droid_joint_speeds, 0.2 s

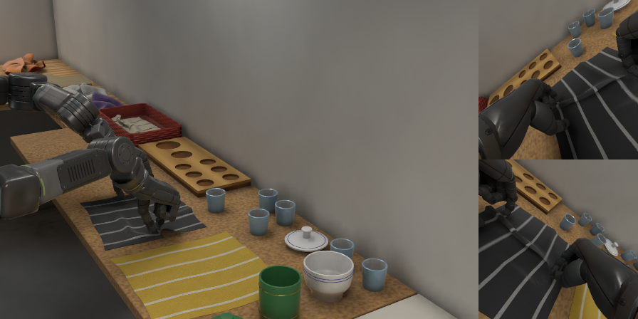R joints 109 118 -105 132 -112 51 -147, 338 -452 14, 2 11 -99, 98 -20 0, 0, tips 16 37 124, 18 48 124, 7 45 63, -10 43 56, -22 42 51. L joints 92 -22 -89 80 46 -82 83, 400 -289 26, -4 -9 -100, -93 37 1, 27, tips 15 -18 125, 15 -76 125, 7 -43 75, -10 -40 66, -22 -39 60. Torso joints 164. Base. Camera -380 -1375 602, 68 65 -35, 69 -72 0

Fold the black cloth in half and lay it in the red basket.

[0.00, 0.00, 0.00, 0.00, 0.00, 0.00, 0.00, 1.00, 0.000, 0.000, 0.000, 0.000, 0.000, 0.000, 0.000, 0.000, 0.000, 0.000, 0.000, 0.000, 0.000, 0.000, 0.000, -0.06, 0.01, -0.04, -0.03, -0.05, 0.05, 0.00, 0.72, 0.000, 0.000, 0.000, 0.000, 0.000, 0.000, 0.000, 0.000, 0.000, 0.000, 0.000, 0.000, 0.000, 0.000, 0.000, 0.000, 0.000, 0.000, 0.00]
